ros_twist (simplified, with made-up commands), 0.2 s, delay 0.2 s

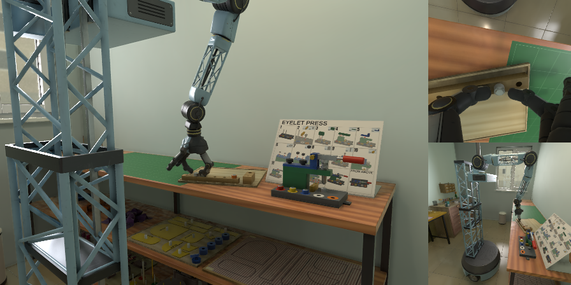R 530 162 38, 16 12 -98, -19 98 9, 31, tips 0 -28 158, 30 125 157, 0 26 161, -30 123 159. Base. Camera -396 -732 332, 76 64 -12, 65 -76 -1

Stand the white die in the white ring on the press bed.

twist: {linear: {x: 0.000, y: 0.000, z: 0.000}, angular: {x: 0.00, y: 0.00, z: 0.00}}
gripper: {position: 0.015}
thumb: {thumb_x: 0.000, thumb_y: 0.005, thumb_z: 0.000}
index: {index_x: 0.000, index_y: 0.000, index_z: 0.000}
middle: {middle_x: 0.000, middle_y: -0.021, middle_z: 0.000}
ring: {ring_x: 0.000, ring_y: 0.000, ring_z: 0.000}
cmd_vel: {linear: {x: 0.000, y: 0.000}, angular: {z: 0.00}}
